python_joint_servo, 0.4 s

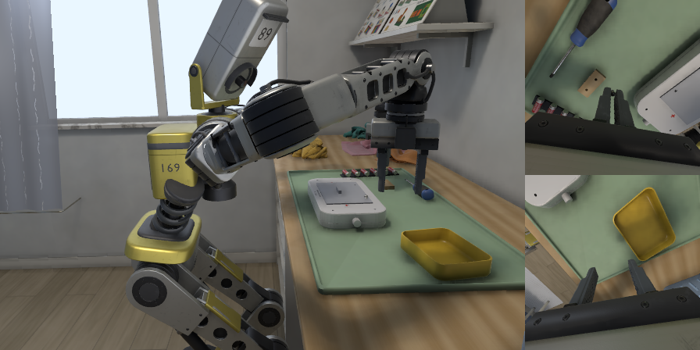R joints 134 61 -114 103 113 -101 -35, 398 -311 164, -1 0 -100, 96 -28 -1, 52. L joints 98 27 -84 77 95 -101 -10, 514 136 94, -1 0 -100, -87 -49 1, 8. Torso joints 232. Base. Camera 136 -999 383, 1 96 -27, 100 -2 -2
right.servo_j([2.338, 1.073, -1.984, 1.792, 1.977, -1.765, -0.605])
right.gripper.move(0.052)
left.servo_j([1.707, 0.476, -1.460, 1.342, 1.657, -1.769, -0.174])
left.gripper.move(0.008)
torso.move(0.232)
base.move(0.000, 0.000, 0.000)

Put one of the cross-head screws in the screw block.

right.servo_j([2.336, 1.074, -1.985, 1.794, 1.975, -1.763, -0.605])
left.servo_j([1.646, 0.472, -1.490, 1.230, 1.594, -1.703, -0.296])
left.gripper.move(0.000)
